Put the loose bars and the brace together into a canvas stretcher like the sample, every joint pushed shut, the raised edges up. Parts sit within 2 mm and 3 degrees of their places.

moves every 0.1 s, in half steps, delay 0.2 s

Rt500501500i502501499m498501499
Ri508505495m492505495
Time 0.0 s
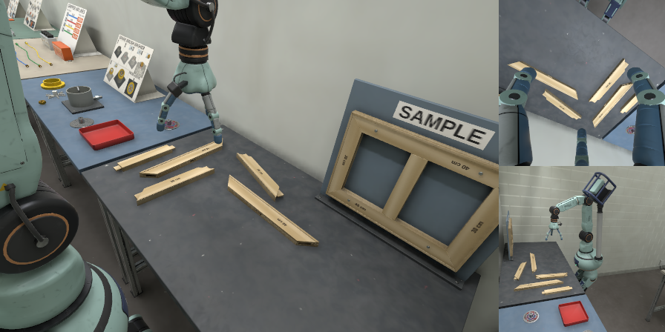C535 R475570401501600501430500572142t500418647i571541647m429541647e428482331

Rt500519506
Rt500523507
Rt500521505
Rt500512502
Rt500506500
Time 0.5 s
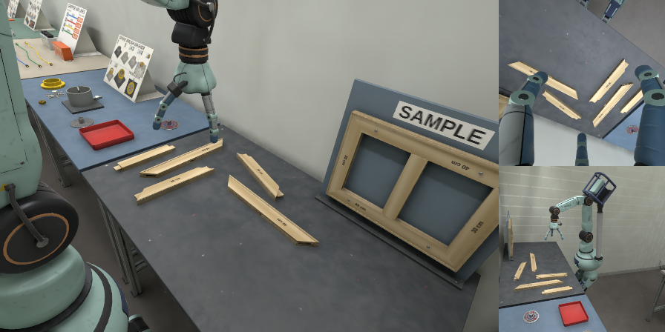C535 R475570401501600501430500572142t500437653i578545642m422545642e428482331

Rt500504500
Rt500504499
Rt500504499
Rt500504499
Rt500506499
Rt500506499
Rt500506499
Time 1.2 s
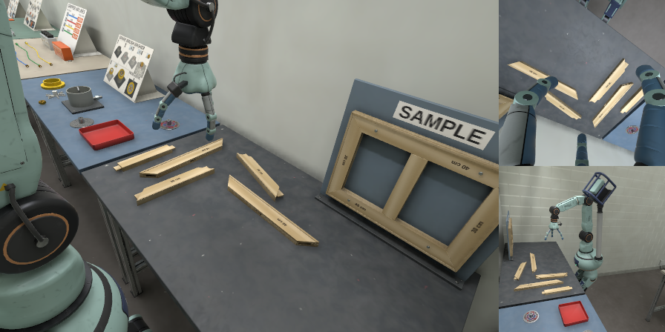C535 R475570401501600501430500572139t500449653i579546642m421546642e428482331

R493506511t500505498
R483516526t500505498
R467536554500502500500t500505498
R448558585500504500500t500506498
R434584604500504500500t500506498
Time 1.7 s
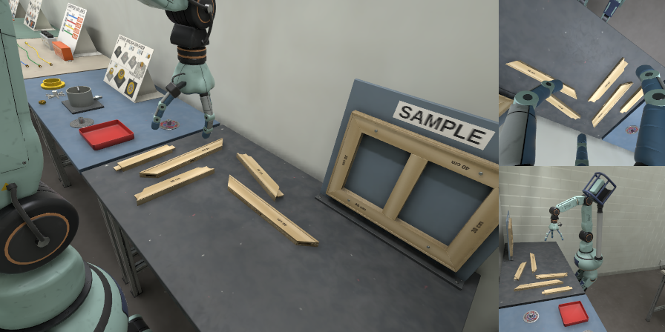C535 R473571403501600501430500572133t500459650i579546642m421546642e429482332

R428608610501504502500t500506497
R435628602501504502500t500505497
R447644583503504501500t500505497
R463644555t500504497
R483632526t500503499
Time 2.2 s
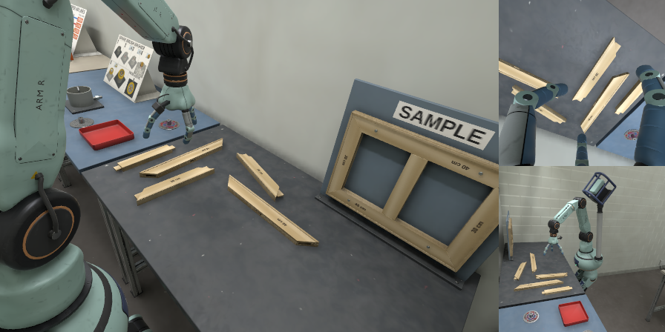C535 R457596430501600499433501574126t500468646i579546642m421546642e437489358

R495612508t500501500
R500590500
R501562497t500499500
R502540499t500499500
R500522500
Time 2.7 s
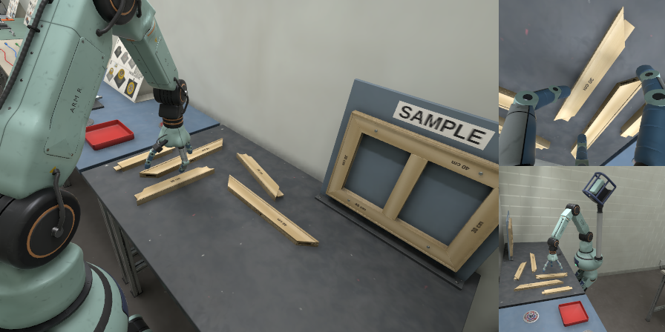C535 R451629438500600500434500575124t500472644i579546642m421546642e441503380

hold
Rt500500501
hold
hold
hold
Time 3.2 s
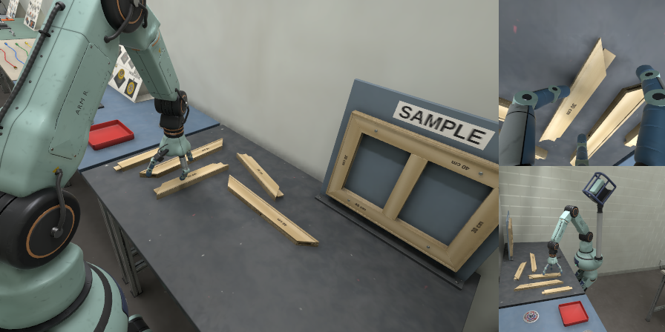C535 R451635438500600501434500575124t500471644i579546642m421546642e441505383

R525500515
R549500531500502500500
R558500538
R554502535
R534500522
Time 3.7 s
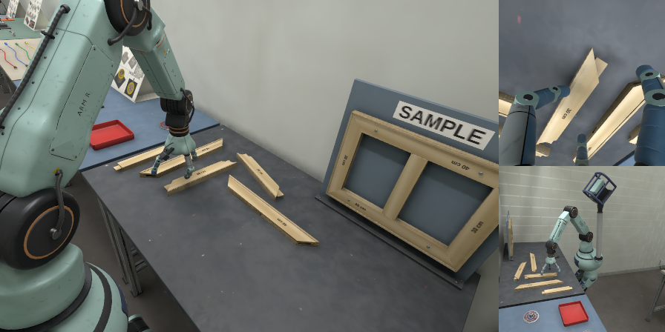C535 R457635441500600501434500575124t500471645i579546642m421546642e444507384

hold
hold
hold
R513500511
R528500520
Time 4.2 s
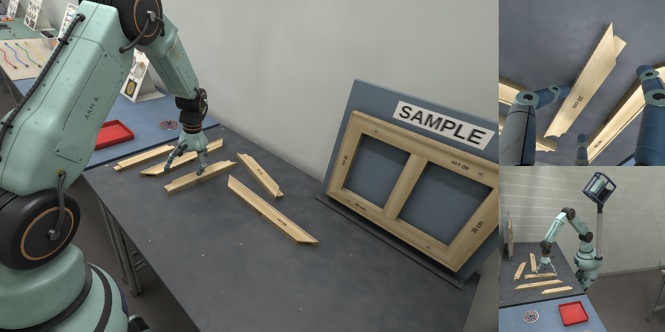C535 R464635446500600501434500575124t500471645i579546642m421546642e447510386

R534502522
R532502518
R519500512
hold
hold
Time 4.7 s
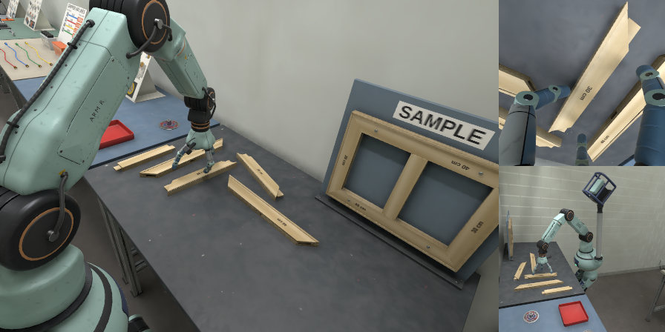C535 R470635449500600501434500575124t500471645i579546642m421546642e450514388

hold
R498516501t500501498
R496532505
R498542504t500501499
R500542500
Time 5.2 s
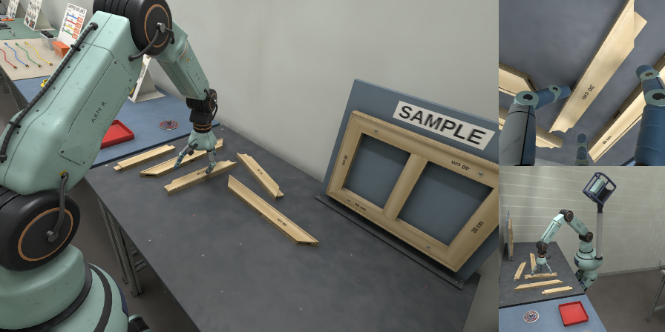C535 R471638451500600501434500576124t500472644i579546642m421546642e450515389

R502534496
R502520496
R501508497
hold
R500500500
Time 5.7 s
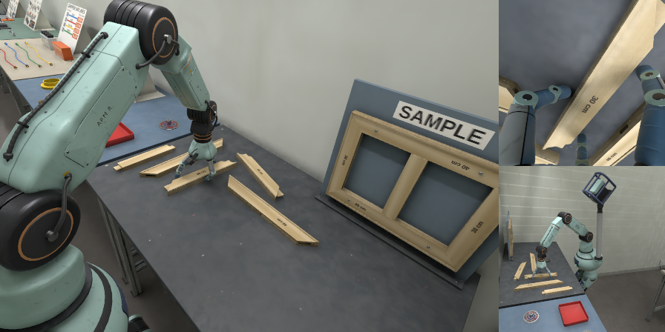C535 R471646450500600501434500576124t500472644i579546642m421546642e452520393

hold
Rt500505501i496497503m504497503
Rt500502503i492495504m508495504
Rt500504502i492495504
Rt500506501i494497503m506497503
Rt500508499
Rt500508498m502499501
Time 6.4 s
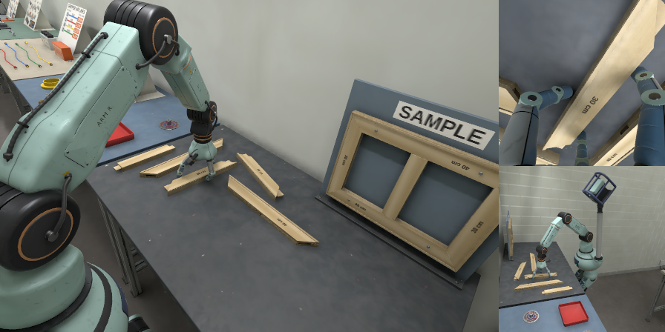C535 R471646450500600501434500576114t500475646i574543645m426542645e452520393

Rt500508498i499499500
Rt500508498m502498500
Rt500507499i499497501m502497501
Rt500508498i498496501m503495502
Rt500507498i498494502m503493503
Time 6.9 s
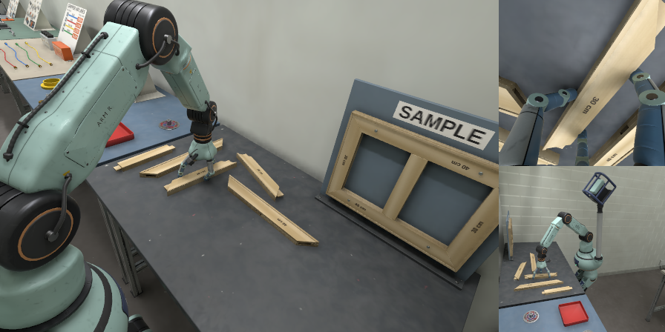C535 R471646450500600501434500575103t500484646i570542646m430542646e452520393

R500502500i497492502m502492502
Ri497491502m502491502
R500500500
R500490500
R502478499
R500462500
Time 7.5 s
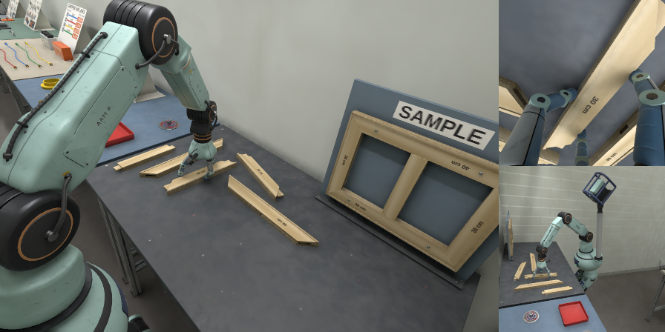C535 R471646450500600501434500575102t500484647i569540646m430540647e452520393

R500454500
R500468500
R500488500
hold
hold
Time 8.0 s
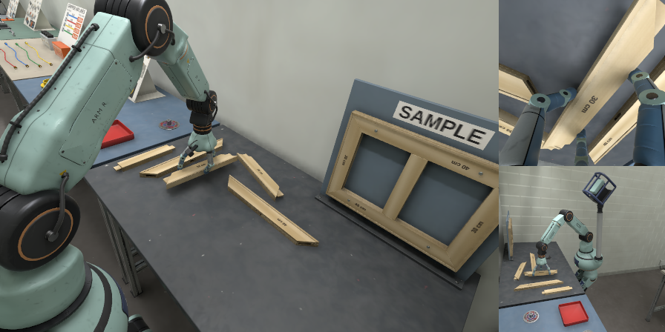C535 R472638450500600501434500576102t500482648i569539647m430539647e450515389

R508484486
R519470470
R533470446499498498500
R545478424
R553488410
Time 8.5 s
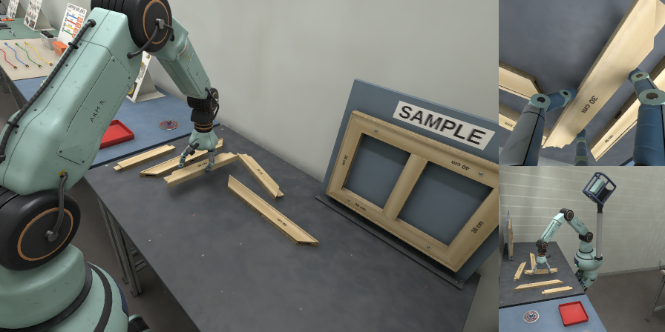C535 R473635448500600501434500575102t500482648i569539647m430539647e451512386

R558496405
R558500405497498499500
R557500403
R557500403499498498500
R558500405499498498500
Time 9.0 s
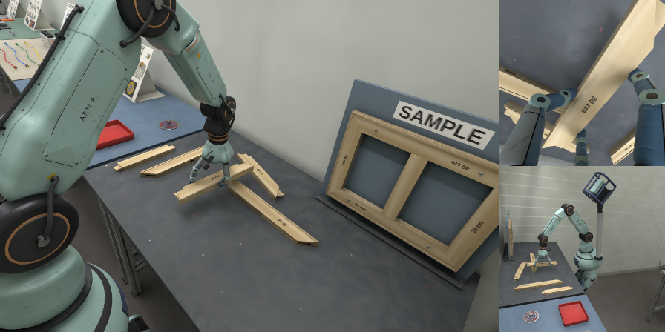C535 R488631423501600500433501574102t500482648i569539647m430539647e456504373

R558498405
R559498404497498499500
R558500402
R558500405
R558500405496500498500
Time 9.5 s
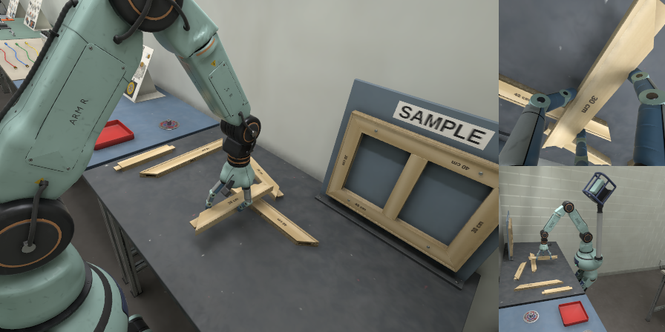C535 R504631396502600500432501573102t500482648i569539647m430539647e462500361

R558500405496498498500
R558500405
R559500404
R558504405499498498500
R555512409498498497500
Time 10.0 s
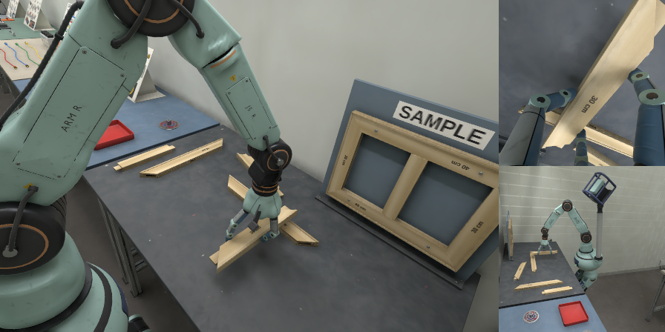C535 R519631372502600499431503572102t500482648i569539647m430539647e469500351

R543538428
R532562448
R519560473
R507546491
R499526498
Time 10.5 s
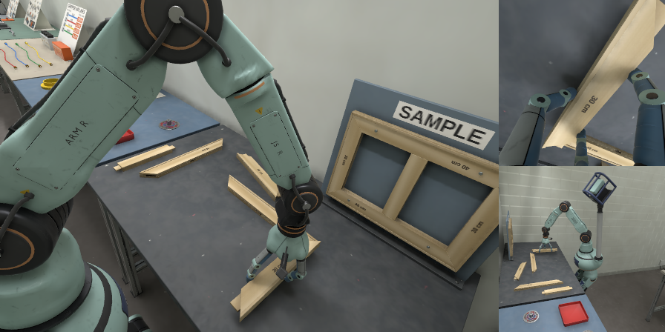C535 R533639348503600498430504572102t500482648i569539647m430539647e480506343

R498512501
R500504500
R500504500
hold
hold
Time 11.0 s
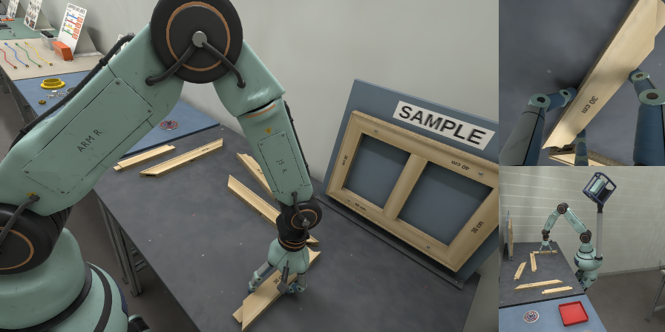C535 R534646346504600497430505572102t500483648i569539646m430539647e485510344

R499504503
R498502508
R496502516
R494502522
R494502522
R494502522
R494502522
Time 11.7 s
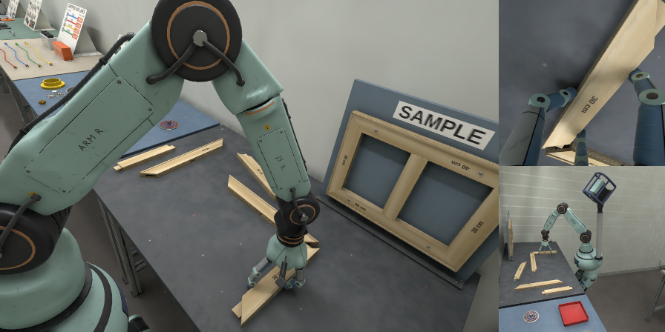C535 R533646350504600497430505572102t500482648i569539647m430539647e484510345

R495502519
R500502516
R507502512
R511502510
R511502510
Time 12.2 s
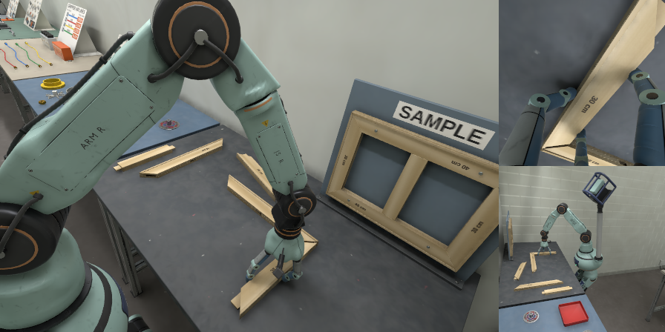C535 R533646354504600497430505572102t500482648i569539647m430539647e483510348

hold
hold
hold
Rt500496499i508505496m492505496
hold
Rt500496499i508504496
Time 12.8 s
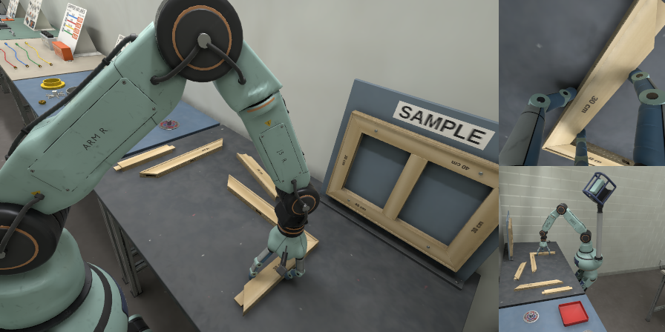C535 R535646356504600497430505572102t500482648i569539646m430539647e484511348

R501502502t500495499i506503496m494504496
Rt500494499i503502499m497503498
Rt500494500i500501500m498502499
Rt500494500m500501500
Rt500497499i500501500
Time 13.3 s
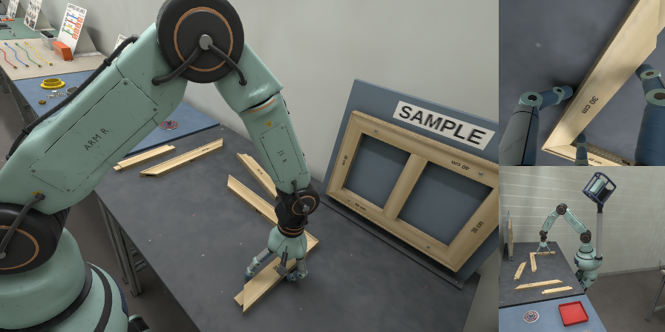C535 R535646356504600497430505572123t500474646i580545642m420545642e484511348

Rt500499499
Rt500501498
Rt500502499
hold
R500496500t500500501
R500480500
R498460501
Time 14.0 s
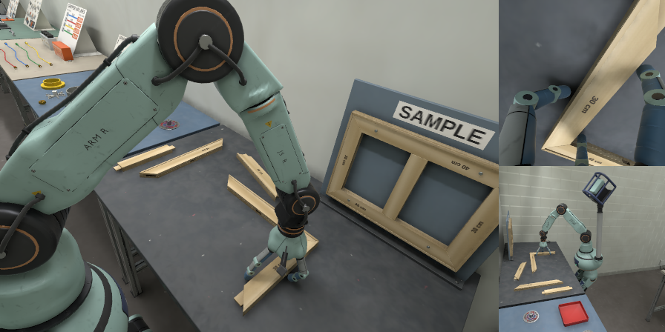C535 R535646356504600497430505572125t500472644i579546642m420546642e484511348

R497440514500496500500
R496432533501488502500
R496452568501476502500
R494480599501466502500
R492494619501458502500
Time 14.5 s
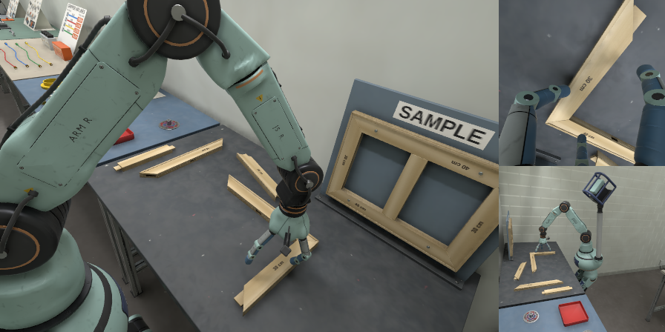C535 R534634359504600498427504569125t500471645i579546642m421546642e477505348

R490498624501456502500
R489500630501454502500
R489500630501454502500
R490502627501454502500
R490502627503454501500
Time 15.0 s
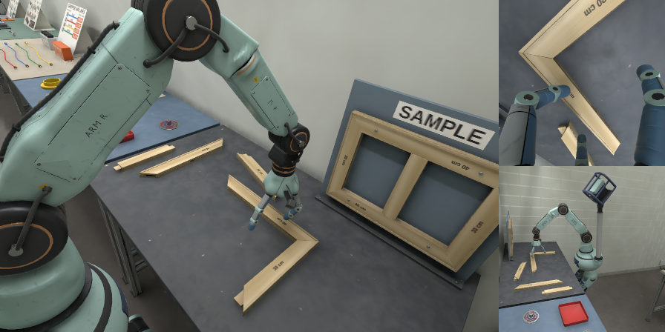C535 R531631395503600499405503532125t500471645i579546642m421546642e475508361

R491500629503454501500
R491500629503456501500
R491500629501456502500
R490502627501454502500
R491504622503456501500
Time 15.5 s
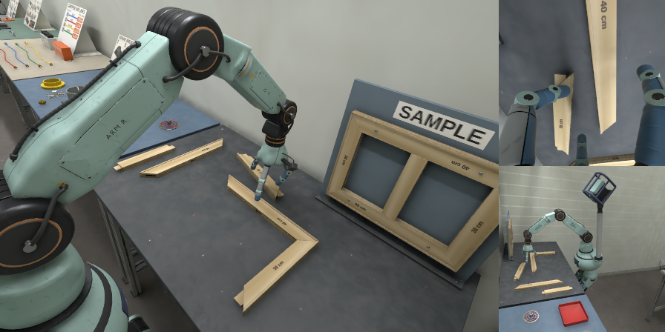C535 R529631427502600500400502493125t500471645i579546642m421546642e475520377

R491508615503460501500
R493516586500470500500
R497524553502482499500
R500518523503492501500
hold
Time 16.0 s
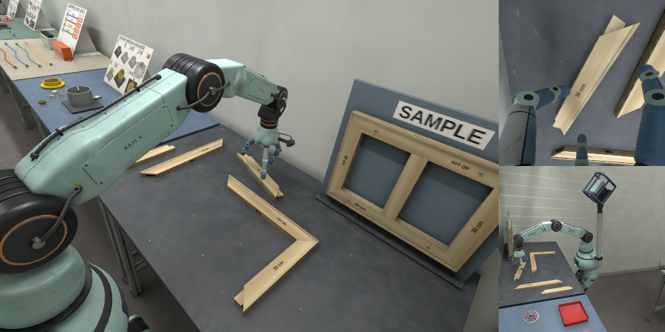C535 R526633459501600500411501455125t500471645i579546642m421546642e475542393

R500500500
hold
R500502500t500501499
R497516499
R496532498t500501499
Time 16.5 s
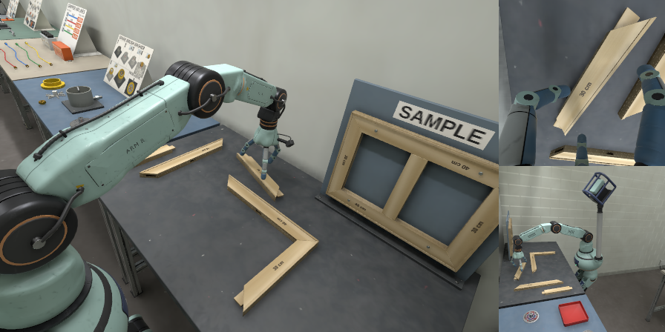C535 R526635461501600501412501453125t500471645i579546642m421546642e475547394

R497542499
R500544500
R503532501
R504520502
hold
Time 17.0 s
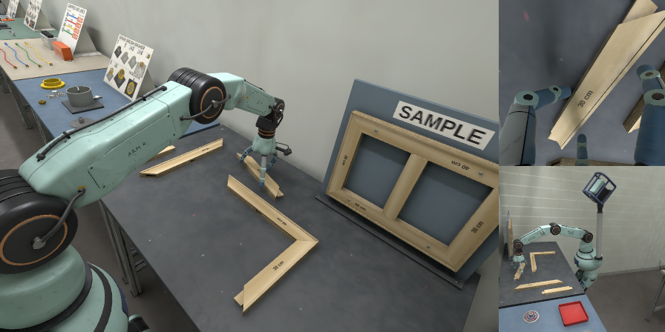C535 R525644461500600501412501453124t500473644i579546642m421546642e475550395

hold
R500500500
hold
Rt500505501i495497503m505497503
Rt500503503i492495504m508495504
Rt500504501i492495504
Rt500507500i494496503m506496503
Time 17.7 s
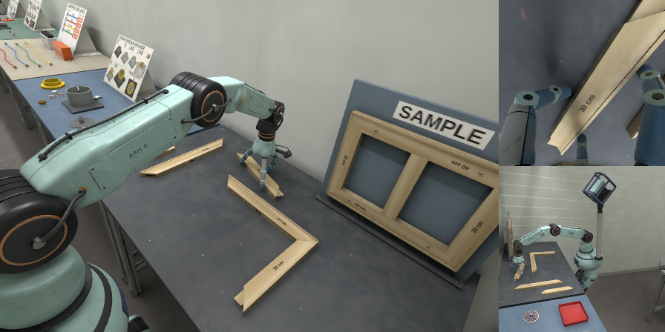C535 R526646461501600501412501453123t500474644i579546642m421545642e476553396

Rt500508499
Rt500508498
Rt500508498m502499501
Rt500508498i498499501m503498501
Ri497497501m504497501
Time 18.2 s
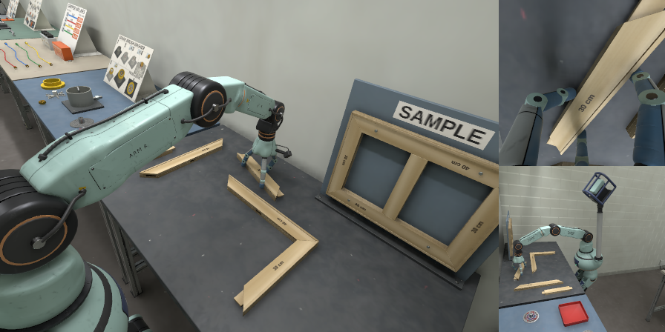C535 R526646461501600501412501453105t500481646i570541646m429541646e476553396

Rt500508498i497496502m504495502
Ri497494502m504494503
Ri497492502m503492503
Ri498491502m502491503
R500500500
R502492499
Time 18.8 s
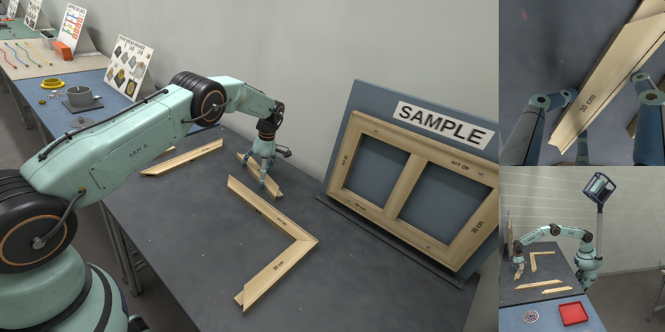C535 R526646461501600501412501453102t500484647i570541647m431541647e476552396

R502478499
R500460500
R500452500
R500468500
hold
